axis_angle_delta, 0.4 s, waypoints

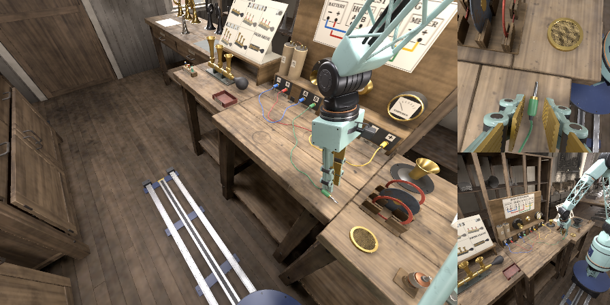R 495 48 74, -17 -30 -94, -87 50 0, 29. Camera 52 239 603, 62 25 -75, 37 -93 0

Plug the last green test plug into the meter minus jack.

position: 0.1 0.1 -4.4; rotation: -0.03 0.09 -1.00 2.0
